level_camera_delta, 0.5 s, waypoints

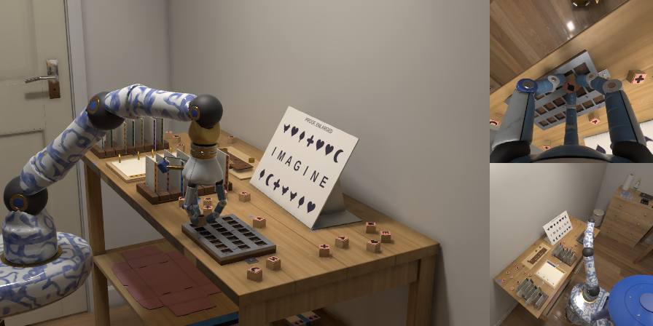R -103 629 1540, -7 100 2, 54 2 84, 21, tips 0 -19 146, 14 9 144, -17 10 146. Base. Camera 679, 0 31 95, 100 0 0

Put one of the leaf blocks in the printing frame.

R499505498496496498484t500507497i500500500m504493497 B501500500
